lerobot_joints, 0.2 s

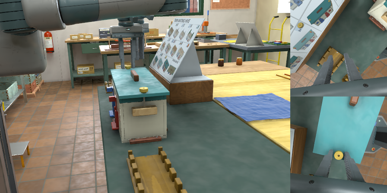R joints 94 14 -89 116 -85 90 -165, 458 25 185, -1 0 -100, -100 6 1, 34. L joints 108 42 -109 110 -80 79 11, 574 217 187, 0 0 -100, -81 -59 0, 33. Torso joints 756. Base. Camera 131 -1086 393, 32 90 -29, 94 -35 -3
{"right_j1.pos": 94.3, "right_j2.pos": 13.9, "right_j3.pos": -89.1, "right_j4.pos": 116.0, "right_j5.pos": -85.2, "right_j6.pos": 90.1, "right_j7.pos": -164.6, "right_grip.pos": 27, "left_j1.pos": 108.0, "left_j2.pos": 41.8, "left_j3.pos": -109.2, "left_j4.pos": 109.5, "left_j5.pos": -79.8, "left_j6.pos": 78.8, "left_j7.pos": 10.6, "left_grip.pos": 26, "t1.pos": 755.6, "forward.pos": 0.0, "left.pos": 0.0, "turn_left.pos": 0.0}

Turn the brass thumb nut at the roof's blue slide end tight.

{"right_j1.pos": 94.3, "right_j2.pos": 13.9, "right_j3.pos": -89.1, "right_j4.pos": 116.0, "right_j5.pos": -85.1, "right_j6.pos": 90.2, "right_j7.pos": -164.3, "right_grip.pos": 0, "left_j1.pos": 108.0, "left_j2.pos": 41.8, "left_j3.pos": -109.2, "left_j4.pos": 109.5, "left_j5.pos": -79.8, "left_j6.pos": 78.8, "left_j7.pos": 10.6, "left_grip.pos": 26, "t1.pos": 755.6, "forward.pos": 0.1, "left.pos": 0.0, "turn_left.pos": 0.0}
